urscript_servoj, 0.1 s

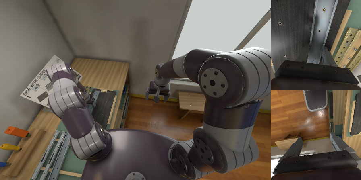R joints -24 7 15 118 0 40 24, 345 -60 332, 0 0 -100, 0 100 0, 94. L joints 39 52 31 83 0 13 -39, 359 434 53, 0 0 -100, -1 100 0, 45. Torso joints 807. Base. Camera 12 12 891, 55 8 -83, 15 -99 0
servoj([-0.4219, 0.1189, 0.2677, 2.0606, -0.0004, 0.6952, 0.4221]) # right
rq_move(0) # right
servoj([0.6855, 0.9061, 0.5476, 1.4498, -0.0029, 0.2319, -0.6764]) # left
rq_move(134) # left
set_torso([0.807])
set_base([0.000, 0.000, 0.0000])

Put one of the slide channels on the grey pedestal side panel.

servoj([0.6862, 0.9079, 0.5464, 1.4479, -0.0043, 0.2344, -0.6760]) # left
rq_move(83) # left
set_base([0.000, 0.000, -0.0002])
